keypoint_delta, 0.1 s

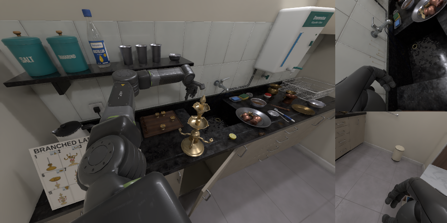R 486 444 -643, -9 94 32, 96 0 29, 19, tips 15 30 124, 23 64 125, 7 64 125, -10 40 66, -22 39 59. L 148 398 668, -17 98 14, -70 -2 -71, 45, tips 15 -17 124, 24 -77 125, 7 -77 125, -10 -40 66, -21 -39 59. Base. Head 57 38. Camera 665, 0 62 79, 100 0 0

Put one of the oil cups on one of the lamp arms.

R500500500t500500500i500499500m500500499r500500500l500499499 L486534518496498486484498508t500500500i500500500m500500500r500500499l500500500 B500500500
